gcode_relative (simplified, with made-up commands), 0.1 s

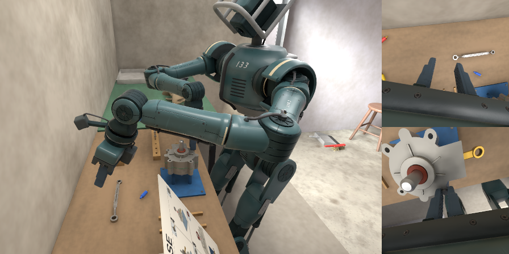R 300 62 137, -1 0 -100, -24 -97 0, 11. L 615 253 221, 35 -23 -91, -53 -85 1, 38. Base. Camera 606 782 598, -34 -83 -44, -93 37 2

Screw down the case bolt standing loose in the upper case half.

T1 G91 G1 X0.0 Y-0.5 Z-0.1 A0.0 B-0.1 C-11.3 S8.3
